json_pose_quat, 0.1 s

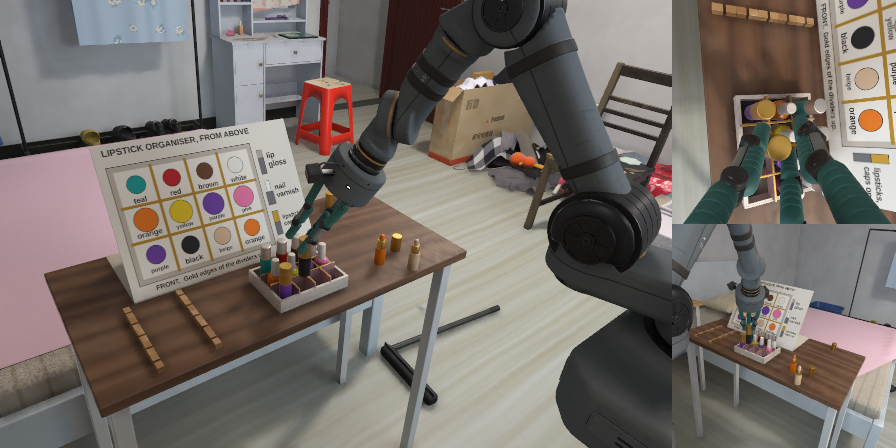R 648 204 897, 39 34 -85, 63 57 52, 28. Base. Camera -10 655 1375, 68 -55 -48, -60 -80 6
{"arm": {"position": [0.648, 0.204, 0.897], "rotation": [0.113, 0.391, 0.880, 0.246], "gripper": 0.028}, "base": [0.000, 0.000, 0.000]}

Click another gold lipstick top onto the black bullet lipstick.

{"arm": {"position": [0.653, 0.206, 0.889], "rotation": [0.099, 0.338, 0.900, 0.257], "gripper": 0.021}}
